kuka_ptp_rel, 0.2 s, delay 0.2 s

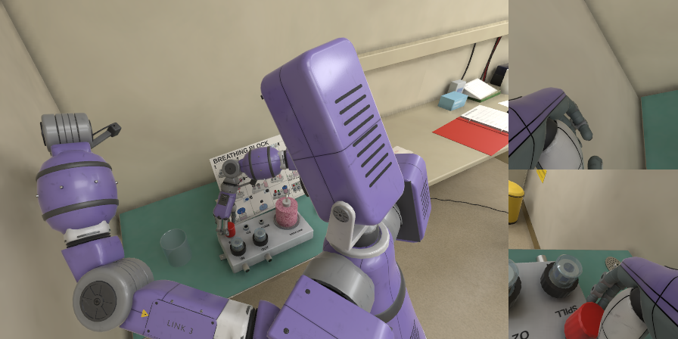R joints 79 39 -82 70 114 -69 -79, 482 -147 100, 0 0 -100, -17 99 0, 49, tips 15 15 124, 23 78 126, 6 79 125, -10 40 66. L joints 105 24 -46 66 51 -101 27, 598 175 485, 0 0 -100, -100 1 0, 12, tips 17 -28 106, 17 -66 108, 6 -43 74, -10 -41 66. Torso joints 530. Base. Camera -41 357 910, 48 -63 -61, -82 -56 -7

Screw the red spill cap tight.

R: PTP_REL {A1 0.20, A2 -1.26, A3 -0.01, A4 -1.84, A5 -0.38, A6 -1.62, A7 -2.55}
R: GRIP(35.3)
R: SET_thumb({thumb_x 0.1, thumb_y 1.9, thumb_z 0.0})
R: SET_index({index_x 0.0, index_y -3.1, index_z 0.0})
R: SET_middle({middle_x 0.0, middle_y -2.5, middle_z 0.0})
L: PTP_REL {A1 0.01, A2 -0.05, A3 -0.02, A4 -0.26, A5 -0.02, A6 0.13, A7 -0.14}
